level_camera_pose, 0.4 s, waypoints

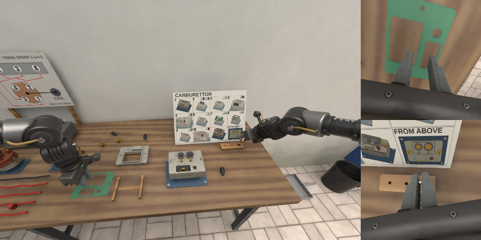R 337 537 515, -18 81 56, 95 0 32, 5. L -397 569 284, 0 100 0, 9 0 -100, 25. Base. Camera 1475, 0 63 77, 100 0 0
R584634379482581556595500532005 L401642321500600500509500400025 B500500500

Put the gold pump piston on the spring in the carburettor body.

R584625379482581555595500531000 B500500499
